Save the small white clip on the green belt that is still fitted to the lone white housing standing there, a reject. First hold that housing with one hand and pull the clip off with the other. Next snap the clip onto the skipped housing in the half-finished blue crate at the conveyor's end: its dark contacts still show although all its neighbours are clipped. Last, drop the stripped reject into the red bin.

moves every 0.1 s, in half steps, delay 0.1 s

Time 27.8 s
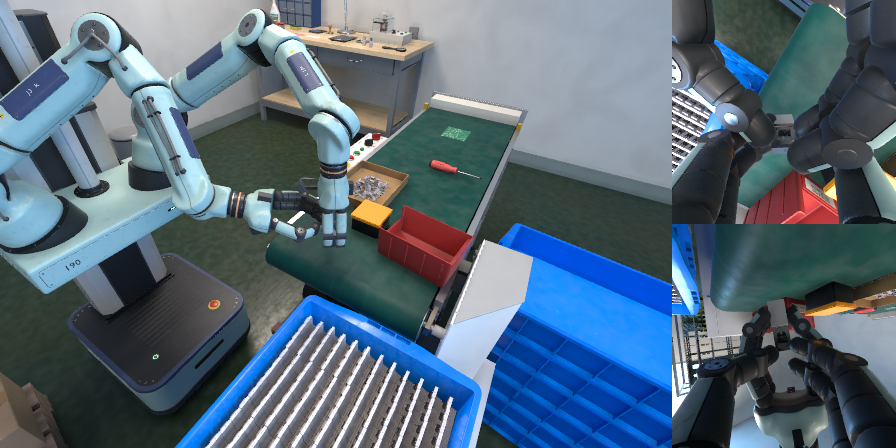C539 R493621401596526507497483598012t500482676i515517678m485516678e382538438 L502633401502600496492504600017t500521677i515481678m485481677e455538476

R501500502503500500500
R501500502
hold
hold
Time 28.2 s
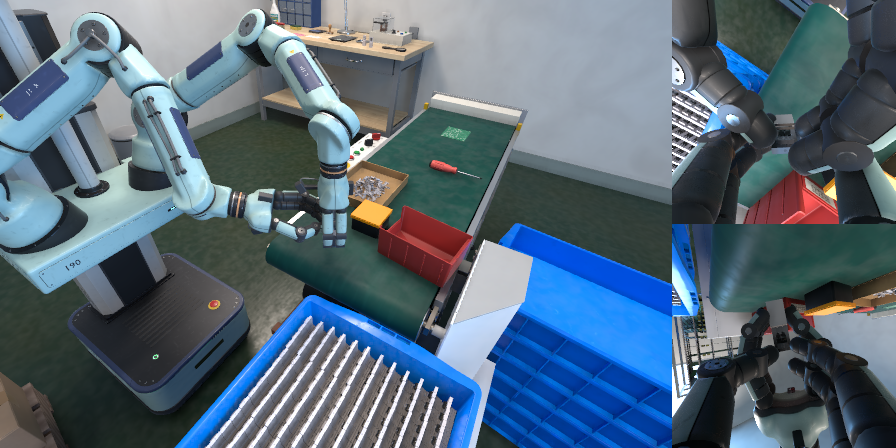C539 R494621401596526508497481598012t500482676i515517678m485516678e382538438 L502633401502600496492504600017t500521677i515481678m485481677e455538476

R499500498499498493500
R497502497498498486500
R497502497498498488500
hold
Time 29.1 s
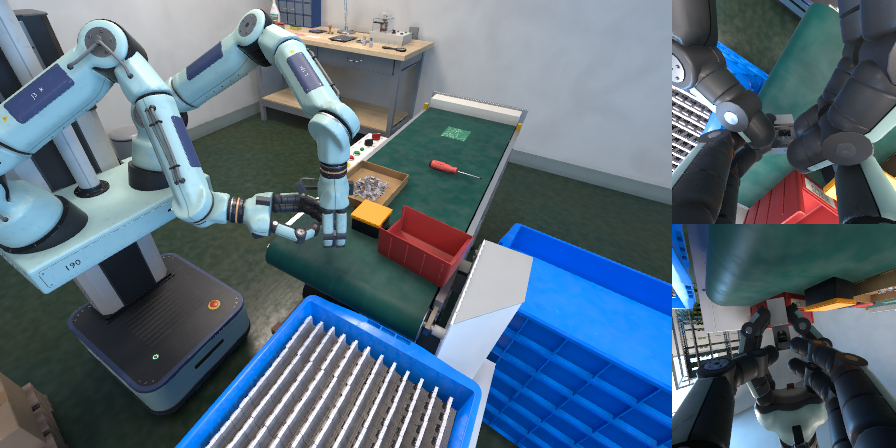C539 R493621401598519508495482598012t500482676i515517678m485516678e385541438 L502633401502600496492504600017t500521677i515481678m485481677e455538476

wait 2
Rt500503500i500497500m500497500
Rt500505500i500495500m500496500
Rm500496500
Rt500505500i500495500m500496500
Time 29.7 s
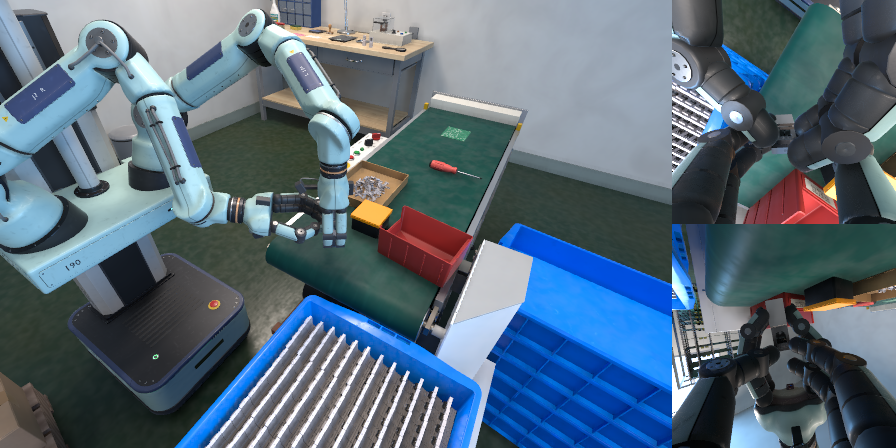C539 R493621401598519508495482598006t500485676i515514678m485514678e384541438 L502633401502600496492504600017t500521677i515481678m485481677e455538476

Rt500505500i500495500m500496500
Rt500505500i500495500m500496500
Rm500496500
Rt500502499i500498499m500498499
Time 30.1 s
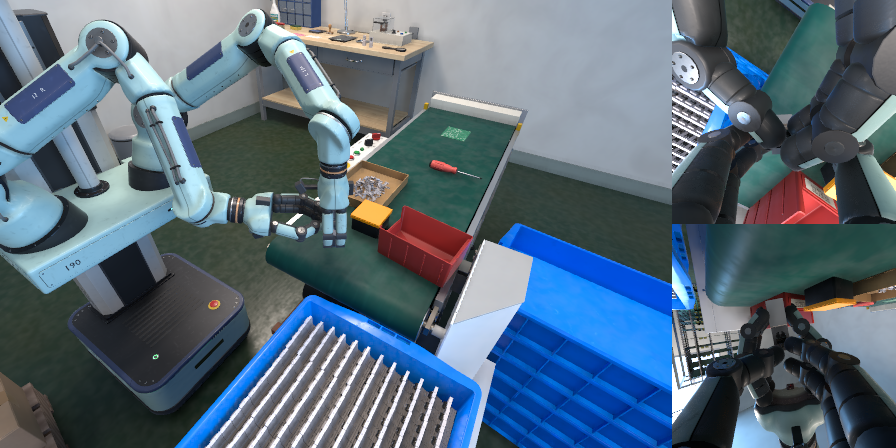C539 R493621401598519508495482598000t500491676i515508678m485509678e384541438 L502633401502600496492504600017t500521677i515481678m485481678e455538476

Rt500504498i500496498m500497499
Rt500507497i500494497m500496498
hold
Rt500508496i500493497m500496498
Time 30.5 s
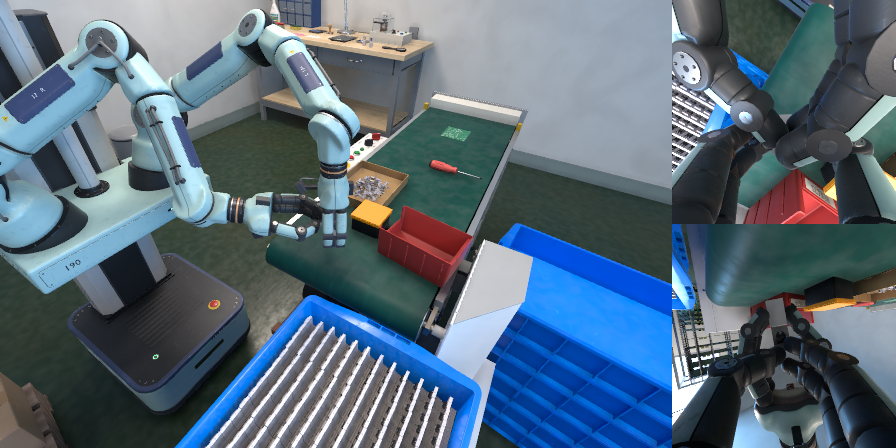C539 R493621401598519508495482598000t500492676i515509678m485506677e384541438 L502633401502600496492504600017t500521677i515481678m485481677e455538476

R499498498t500508496i500492497
R499496498 Lt500476489i500517493m500517493
R500494500t500508496m500496498
Rt500508496i500491496
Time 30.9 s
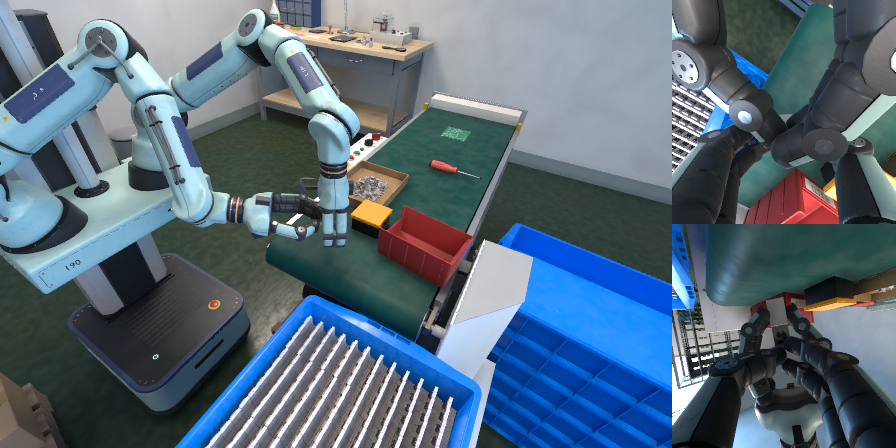C539 R493620401598519508495482598000t500492676i515509679m485506676e384541438 L502633401502600496492504600017t500521677i515481678m485481677e455538476

hold
hold
R499496498m500497499
R499494498
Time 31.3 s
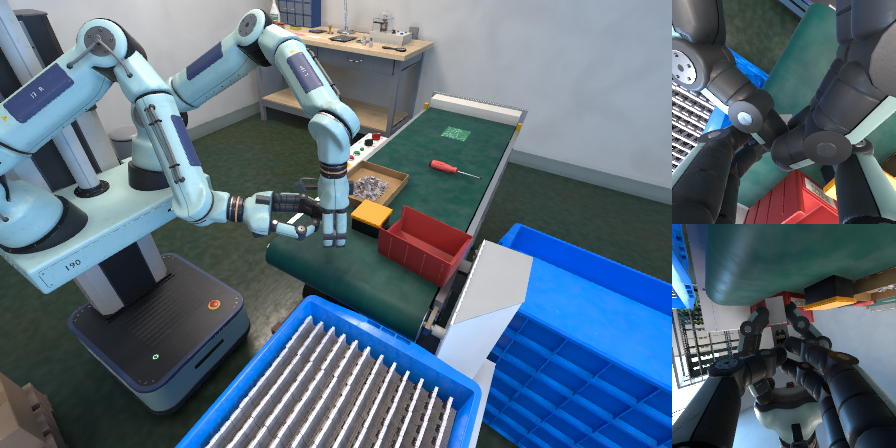C539 R493620401598519508495482598000t500493676i515509679m485505676e384540438 L502633401502600496492504600017t500521677i515481678m485481678e455538476

R499494498t500507497i500492496
R500494500498500501500
R500490503
R498488507496498501500
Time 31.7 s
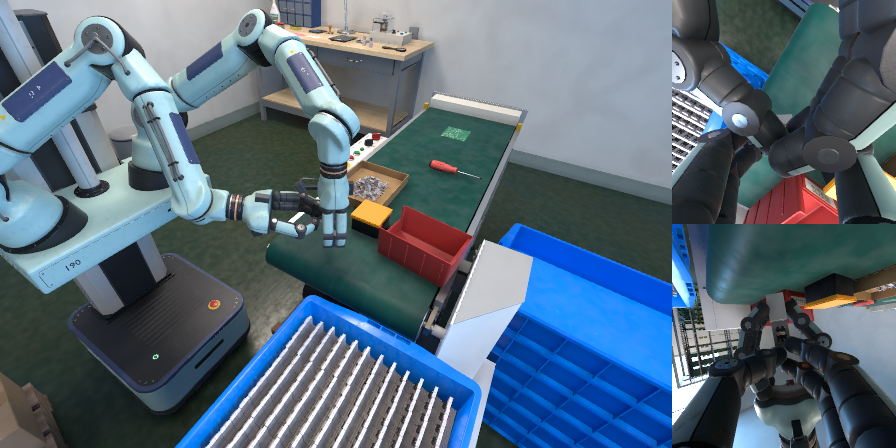C539 R493618401598520508495483598000t500492676i515509678m485505676e383539438 L502633401502600496492504600017t500521677i515481678m485481678e455538476

R499492511492498499500
R502494514492498499500e489510525
R507498515492498499500e492512522
R510500512e499510514
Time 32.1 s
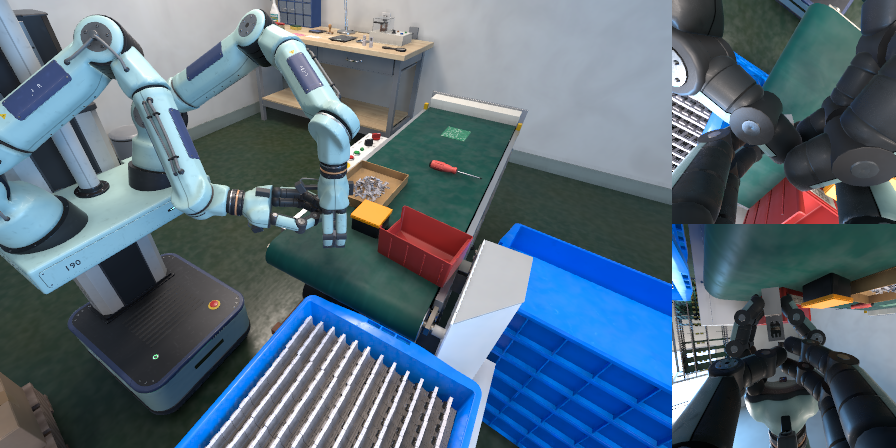C539 R494617404598520509494489599000t500493676i515509678m485505676e381540442 L502633401502600496492504600017t500521677i515481678m485481678e455538476

R512500505
R513500503
R508504501
R504506502
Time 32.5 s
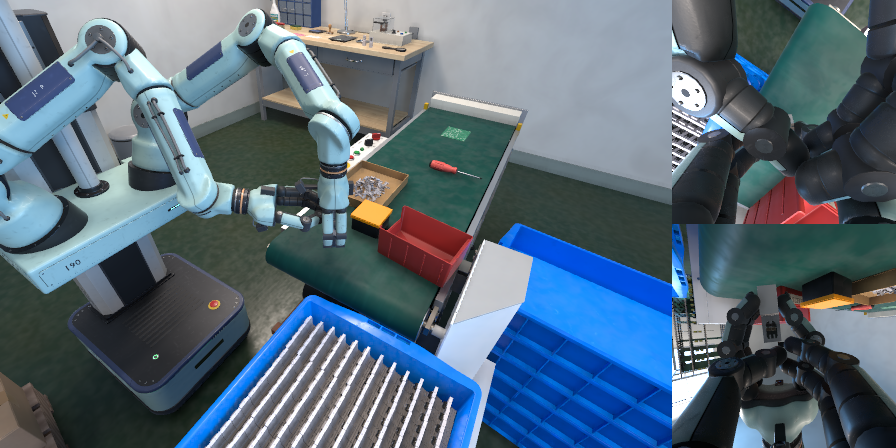C539 R496617405598520508494489599000t500493676i515509678m485505676e382541442 L502633401502600496492504600017t500521677i515481678m485481678e455538476

hold
R500504500
hold
hold
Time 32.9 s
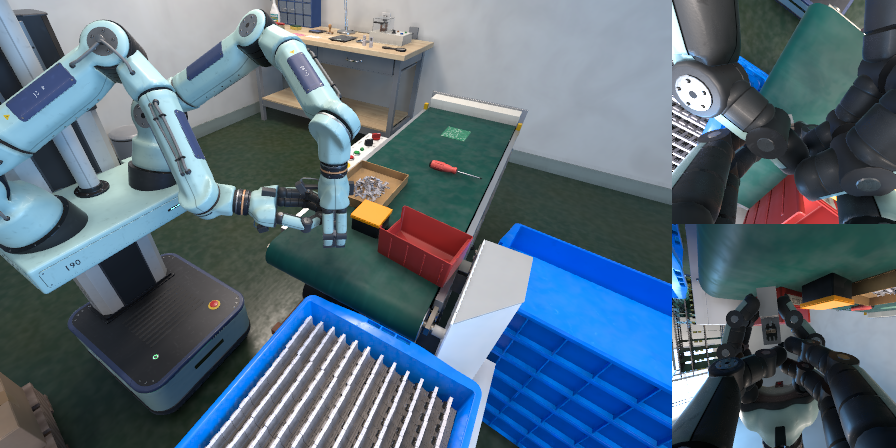C539 R496618405598520508494489599000t500493676i515509678m485505676e382542442 L502633401501600495492505600017t500521677i515481678m485481678e455538476

Ri500492497m500498499
hold
Rt500506497
R500502500497500500500
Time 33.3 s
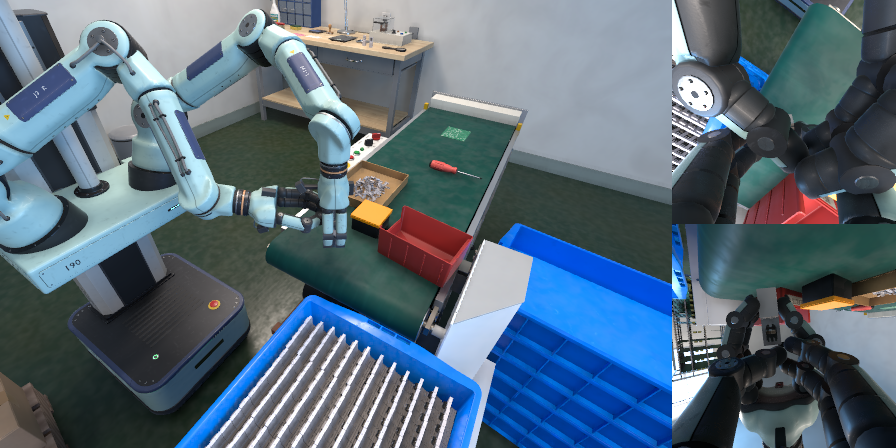C539 R496618405598520508494489599000t500493676i515509678m485505676e382542442 L502633401501600495492505600017t500521677i515481678m485481678e455538476

hold
R497500500
hold
hold
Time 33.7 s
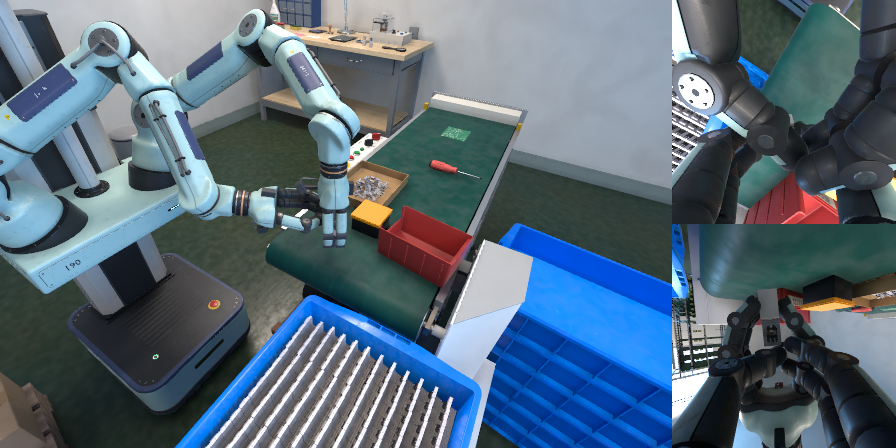C539 R496618405598520508494490599000t500492676i515509678m485505676e382542443 L502633401501600495492505600017t500521677i515481678m485481678e455538476

R498500501
hold
hold
R499500498
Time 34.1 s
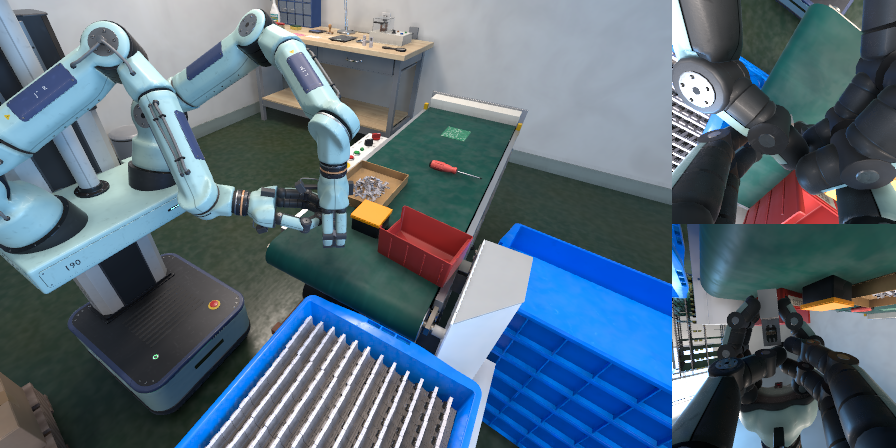C539 R496618405598520508494490599000t500492676i515509678m485505676e382542443 L502633401502600496492505600017t500521677i515481678m485481678e455538476

hold
hold
hold
R500496500500502500500
R500492500502502499500
